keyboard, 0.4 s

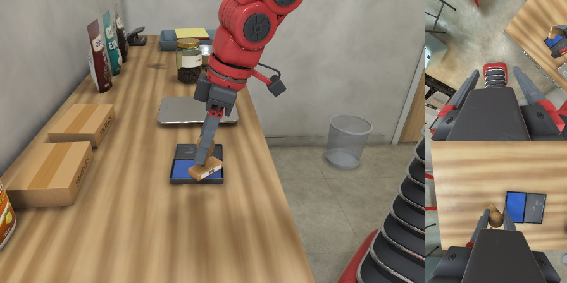R -20 312 479, -29 96 1, 4 0 100, 30. L 269 46 312, 0 100 0, -73 0 68, 80. Camera 415, 0 52 85, 100 0 0

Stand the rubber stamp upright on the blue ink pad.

R> a6 f1 w28 e16 x30
